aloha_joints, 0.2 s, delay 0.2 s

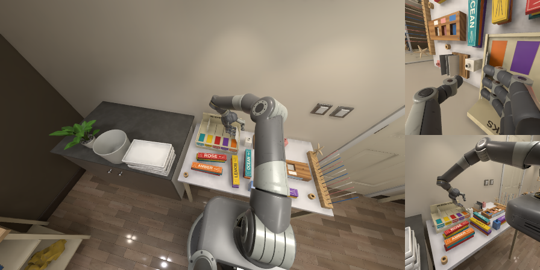R joints 1 67 38 72 -102 103 -69, 693 62 182, 0 -63 -78, -1 78 -63, 42, tips 0 -34 176, 30 31 178, 0 32 178, -30 32 178. Torso joints 889. Base. Camera 13 173 950, 59 14 -79, 22 -97 0
[0.017, 1.168, 0.660, 1.252, -1.783, 1.791, -1.199, 0.28, 0.000, -0.034, 0.176, 0.030, 0.031, 0.178, 0.000, 0.032, 0.178, -0.030, 0.032, 0.178, 0.889, 0.000, 0.000, 0.000]

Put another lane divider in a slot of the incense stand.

[-0.096, 1.197, 0.540, 1.186, -1.834, 1.894, -1.242, 0.28, 0.000, -0.034, 0.176, 0.030, 0.032, 0.178, 0.000, 0.031, 0.179, -0.030, 0.032, 0.178, 0.889, 0.000, 0.000, 0.000]
